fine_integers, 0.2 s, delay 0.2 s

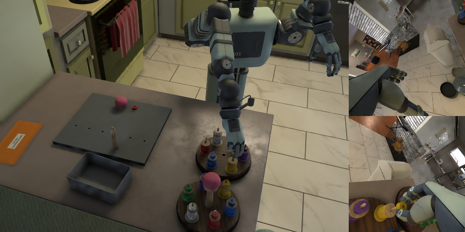R 668 -170 117, 2 -1 -100, 100 8 2, 14, tips 12 25 104, 20 52 105, 5 53 105, -8 36 48. L 446 168 280, 0 0 -100, -96 -29 0, 81, tips 13 10 103, 18 -89 104, 3 -89 105, -11 -90 102. Base. Camera 1383 -436 910, -75 7 -66, 9 100 0
66828,-17001,11675,21145,22891,61,1435,1248,2545,10434,1972,5185,10502,496,5295,10535,-839,3587,4805,44614,16809,28031,25230,-18678,36,8060,1260,1027,10332,1775,-8898,10427,338,-8947,10526,-1056,-9014,10208,0,0,0

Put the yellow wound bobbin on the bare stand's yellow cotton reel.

66806,-16914,9130,21102,22843,127,15,1284,3334,10237,1973,4958,10435,490,4945,10434,-838,3541,4841,44646,16833,28018,25234,-18680,30,8060,1259,1027,10332,1776,-8898,10428,338,-8947,10526,-1057,-9014,10208,6,-3,0
